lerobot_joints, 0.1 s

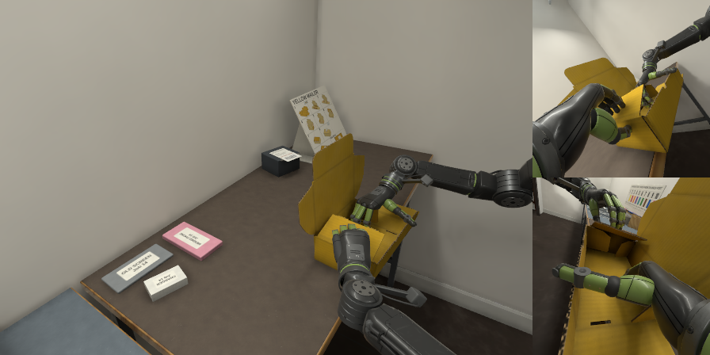R joints 21 27 -14 85 78 -68 -41, 494 -151 813, -3 40 -91, 62 73 30, 48, tips 115 10 67, 22 67 126, 4 80 126, -13 81 121, -35 56 109. L joints 34 32 -44 82 125 -42 -83, 511 28 882, 21 -69 -69, -20 67 -72, 35, tips 15 -22 124, 21 -74 126, 4 -71 125, -13 -72 122, -27 -74 109. Torso joints 424. Base. Camera 422 644 1396, 41 -79 -46, -90 -44 -4
{"right_j1.pos": 20.8, "right_j2.pos": 26.7, "right_j3.pos": -13.9, "right_j4.pos": 85.2, "right_j5.pos": 77.6, "right_j6.pos": -68.1, "right_j7.pos": -41.5, "right_grip.pos": 50, "right_thumb_x.pos": 115.3, "right_thumb_y.pos": 10.1, "right_thumb_z.pos": 67.0, "right_index_x.pos": 21.5, "right_index_y.pos": 66.5, "right_index_z.pos": 125.8, "right_middle_x.pos": 4.1, "right_middle_y.pos": 80.2, "right_middle_z.pos": 125.7, "right_ring_x.pos": -12.6, "right_ring_y.pos": 80.6, "right_ring_z.pos": 121.2, "right_little_x.pos": -35.2, "right_little_y.pos": 55.9, "right_little_z.pos": 109.1, "left_j1.pos": 33.8, "left_j2.pos": 31.7, "left_j3.pos": -44.5, "left_j4.pos": 82.0, "left_j5.pos": 124.5, "left_j6.pos": -42.2, "left_j7.pos": -83.2, "left_grip.pos": 37, "left_thumb_x.pos": 15.2, "left_thumb_y.pos": -22.4, "left_thumb_z.pos": 124.0, "left_index_x.pos": 21.3, "left_index_y.pos": -74.2, "left_index_z.pos": 125.8, "left_middle_x.pos": 4.0, "left_middle_y.pos": -71.1, "left_middle_z.pos": 125.1, "left_ring_x.pos": -12.6, "left_ring_y.pos": -71.9, "left_ring_z.pos": 121.8, "left_little_x.pos": -27.4, "left_little_y.pos": -73.6, "left_little_z.pos": 109.2, "t1.pos": 423.9, "forward.pos": 0.0, "left.pos": 0.0, "turn_left.pos": 0.0}

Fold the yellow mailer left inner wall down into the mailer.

{"right_j1.pos": 19.9, "right_j2.pos": 26.1, "right_j3.pos": -13.8, "right_j4.pos": 83.9, "right_j5.pos": 78.2, "right_j6.pos": -67.4, "right_j7.pos": -44.1, "right_grip.pos": 54, "right_thumb_x.pos": 107.0, "right_thumb_y.pos": 7.2, "right_thumb_z.pos": 81.3, "right_index_x.pos": 21.3, "right_index_y.pos": 66.7, "right_index_z.pos": 125.1, "right_middle_x.pos": 4.1, "right_middle_y.pos": 80.4, "right_middle_z.pos": 125.0, "right_ring_x.pos": -12.6, "right_ring_y.pos": 80.5, "right_ring_z.pos": 121.2, "right_little_x.pos": -34.6, "right_little_y.pos": 56.2, "right_little_z.pos": 109.4, "left_j1.pos": 41.3, "left_j2.pos": 31.1, "left_j3.pos": -50.0, "left_j4.pos": 77.8, "left_j5.pos": 120.8, "left_j6.pos": -48.2, "left_j7.pos": -78.4, "left_grip.pos": 37, "left_thumb_x.pos": 15.2, "left_thumb_y.pos": -22.5, "left_thumb_z.pos": 123.6, "left_index_x.pos": 21.9, "left_index_y.pos": -75.1, "left_index_z.pos": 126.0, "left_middle_x.pos": 4.0, "left_middle_y.pos": -71.7, "left_middle_z.pos": 125.3, "left_ring_x.pos": -12.6, "left_ring_y.pos": -71.9, "left_ring_z.pos": 121.8, "left_little_x.pos": -27.6, "left_little_y.pos": -73.7, "left_little_z.pos": 109.2, "t1.pos": 423.5, "forward.pos": -0.1, "left.pos": 0.0, "turn_left.pos": 0.0}
